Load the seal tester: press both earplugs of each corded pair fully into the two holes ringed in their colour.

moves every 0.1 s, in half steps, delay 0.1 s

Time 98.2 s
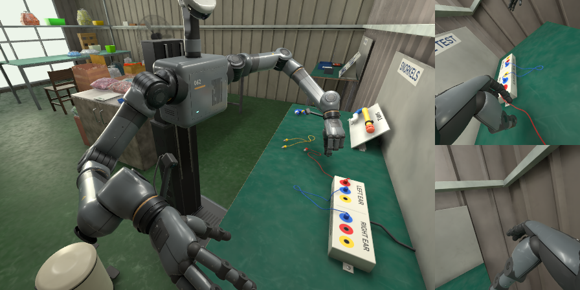C531 R506579295585552496516467407096t517487622i529606623m506607625r482607621e405595381 L619618435504599486505514599013t517474624i525433625m506456575r487460566e582539535

L498506552500472521500
L497506555501472522500
L499506554500470523500
L499506554499470522500
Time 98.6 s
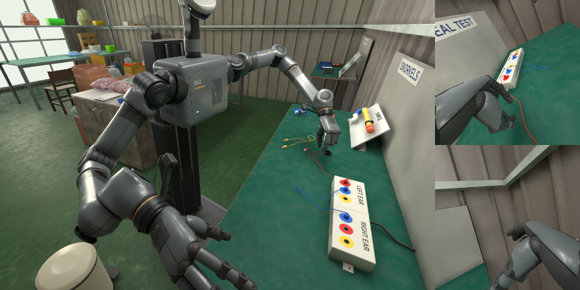C531 R506579295585552496516468407096t517487622i529606623m506607625r482607621e405595381 L618619446490599486481512597013t517474624i525433625m506456575r487460566e578536542

L497506555500472521500
L498506557500472521500
L497506555500470521500
L497506555500470521500
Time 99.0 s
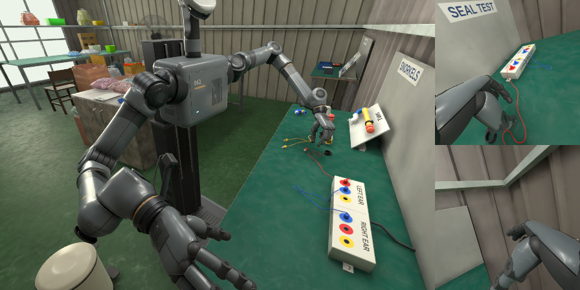C531 R506579295585552496516467407096t517487622i529606623m506607625r482607621e405595381 L617620458478596482458507590013t517474624i525433625m506456575r487460566e572533548

L497508555499472522500
L497510550499472522500
L498512545499472522500
L500518539499472522500
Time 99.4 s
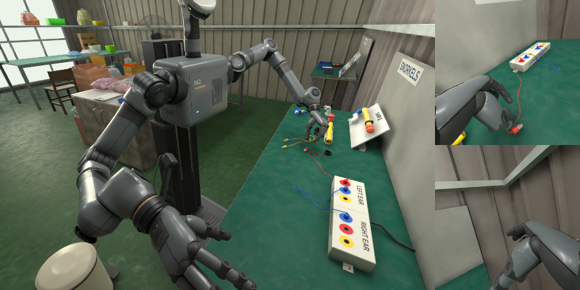C531 R506579295585552496516467407096t517487622i529606623m506607625r482607621e405595381 L616622470467591475438499578013t517474624i525433625m506456575r487460566e567530552

L497522532498472520500
L498524529498470520500
L499524526496470521500
L499526522495474519500
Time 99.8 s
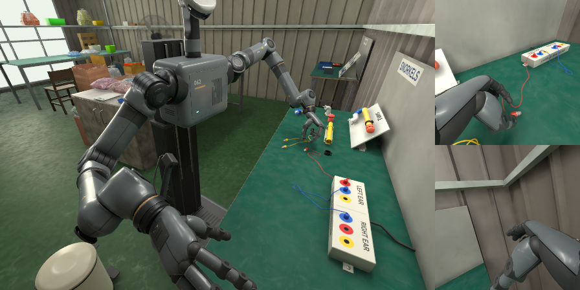C531 R506579295585552496516467407096t517487622i529606623m506607625r482607621e405595381 L616627476460585465423489563013t517474624i525433625m506456575r487460566e566529553

L499524519496476516500
L499516514497482511500
L499508510498490508500
L498504504
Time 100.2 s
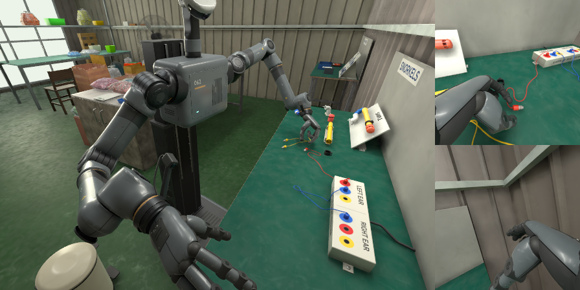C531 R506579295585552496516467407096t517487622i529606623m506607625r482607621e405595381 L616630479457579457416483552013t517474624i525433625m506456575r487460566e566530554

L500502500500498500500
hold
hold
L499504491
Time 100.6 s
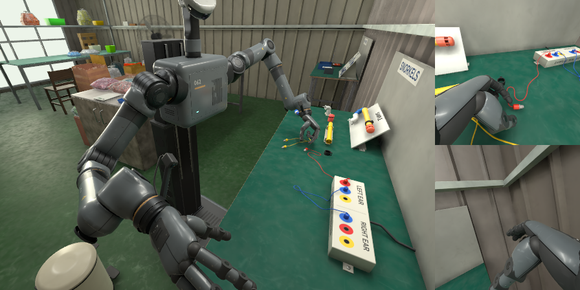C531 R506579295585552496516467407096t517487622i529606623m506607625r482607621e405595381 L616631479457579457416483551013t517474624i525433625m506456575r487460566e566530554

L501508481500502500500
L501514474
L502520471500502500500
L502524480
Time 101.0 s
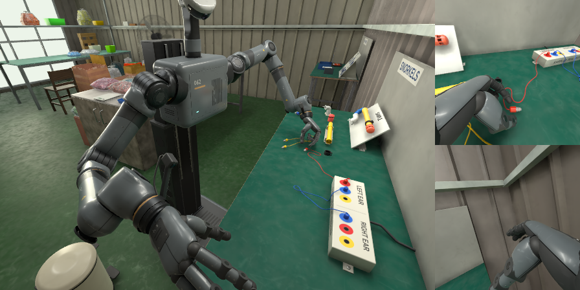C531 R506579295585552496516467407096t517487622i529606623m506607625r482607621e405595381 L616634474457579457417483552013t517474624i525433625m506456575r487460566e569533552

L501524490
L501518497
L500512500
L500508500
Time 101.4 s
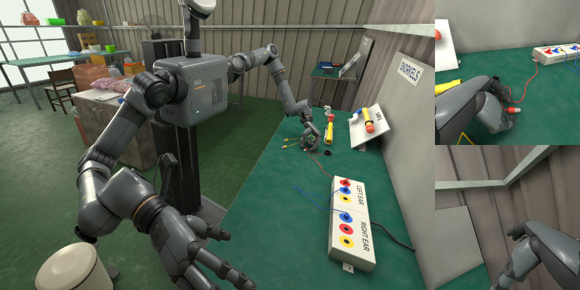C531 R506579295585552496516467407096t517487622i529606623m506607625r482607621e405595381 L616638472457579457417483553013t517474624i525433625m506456575r487460566e570536551

hold
hold
Lt500498500i500501500
L498502501502500499500t500496500i500503500
hold
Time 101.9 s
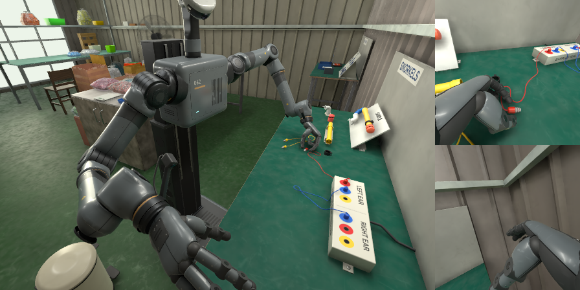C531 R506579295585552496516467407096t517487622i529606623m506607625r482607621e405595381 L616638472457579457417483553012t517474624i525434625m506456575r487460566e570536551

L498502501502500499500t500496500i500504500
Lt500496500i500504500
L498504501t500496500i500504500
L498504501499500503500t500496500i500504500
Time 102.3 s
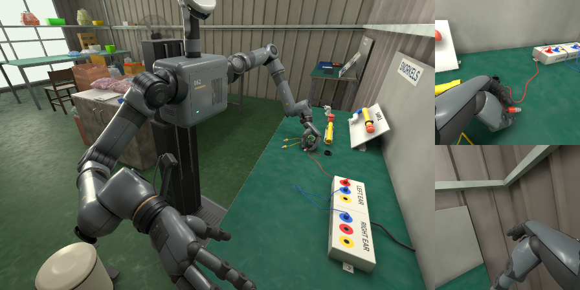C531 R506579295585552496516468407096t517487622i529606623m506607625r482607621e405595381 L616638472458580458416484553005t517469624i525437625m506456575r487460566e570536551

L498502501498500504500t500496500i500505500
L498494501498502501500t500496500i500505500
L498484497502502496500t500499500i500501500
L496466489504504491500t501496498i500504498
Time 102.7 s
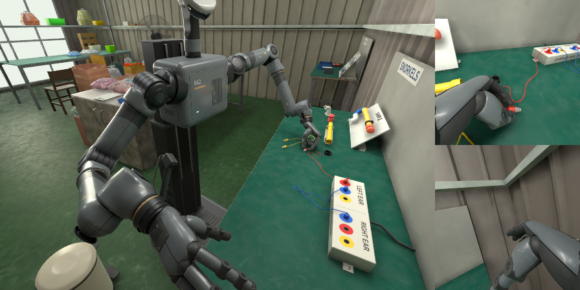C531 R506579295585552496516467407096t517487622i529606623m506607625r482607621e405595381 L616637472457579457417483553001t517466624i525440625m506456575r487460566e570535551

L490454478505508485500t501493497i499507497m500500497r500500497
L483450459509510479500t501496498i500504498
L479454443509510476500t501495499i500504499m500500497r500500497
L480470445507508480500t501494499i499505499m500500497r500500497
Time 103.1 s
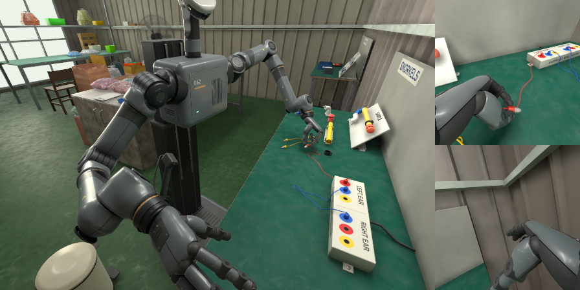C531 R506579296585552496516467407096t517487622i529606623m506607625r482607621e405595381 L613628466466587464419491557000t517466623i525441624m506456572r487460564e568530552

L483486454504506484500t501493498i499506498m500500497r500500497
L483492459505506488500t501494498m500500497r500500497
L483492459503506489500t502496499i500504499m500500497r500499498
L483490454504504486500t502495499i500504499
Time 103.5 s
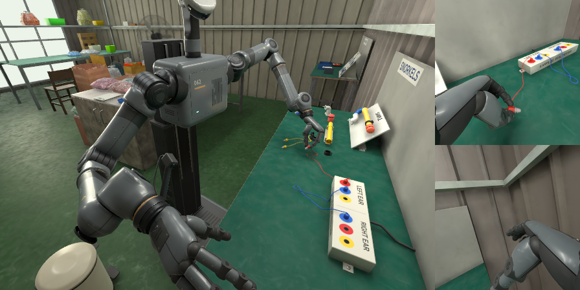C531 R506579296585552496516467407096t517487622i529606623m506607625r482607621e405595381 L610625456475592469421499561000t516465623i525442624m506456569r487460561e571529549

L480492449505504485500t502496499i500503499e530468452
L480488445504506484500i500504499r500499500
L481490447506506483500
L474492434508506482500e533482442
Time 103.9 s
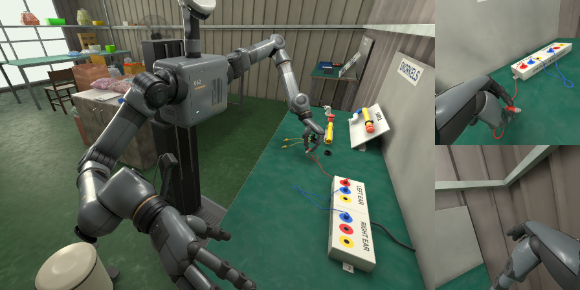C531 R506579295585552496516468407096t517487622i529606623m506607625r482607621e405595381 L606623445484595473423506564000t517465623i525441625m506456567r487459560e577522538

L467488415508508477500e538494430
L458488404509510472500i500505498e541502419
L458486400508508470500t501494499i500506498e539510412
L457486398509508472500t501493498m500499499r500500499e536520407
